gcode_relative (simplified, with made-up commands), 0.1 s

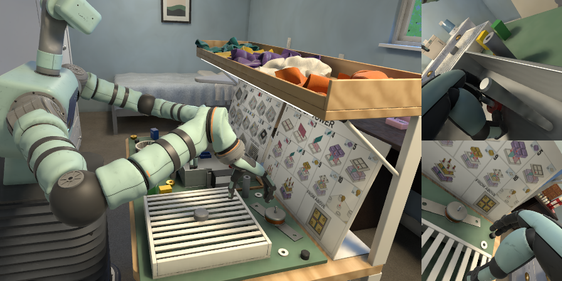R 564 -418 139, -1 0 -100, 96 -26 -1, 72, tips 13 -3 104, 18 81 105, 3 82 105. L 515 -41 19, -5 -6 -100, 31 95 -8, 11, tips 14 -22 90, 15 -54 93, 5 -38 53. Base. Camera 297 -978 521, 27 89 -37, 96 -27 4

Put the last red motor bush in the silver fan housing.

T1 G91 G1 X20.0 Y9.1 Z-3.8 A0.0 B0.0 C0.0 S50.6
T1 M100 (thumb) 0.0 16.1 -0.1
T1 M100 (index) 0.0 -11.2 -0.1
T1 M100 (middle) 0.0 -6.7 0.0
T2 G91 G1 X0.3 Y1.2 Z13.0 A0.1 B0.1 C0.5 S18.0
T2 M100 (thumb) -1.1 3.7 0.1
T2 M100 (index) -0.9 -5.9 -0.9
T2 M100 (middle) 0.0 0.0 0.9
